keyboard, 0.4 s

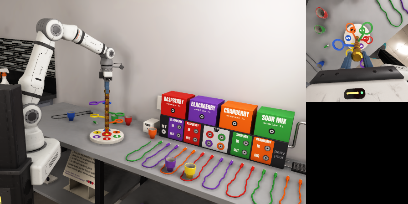R -259 357 1546, 0 100 0, 29 0 -96, 33. Base. Camera 1518, 1 26 97, 100 -5 0

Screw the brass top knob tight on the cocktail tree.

> e46 x9
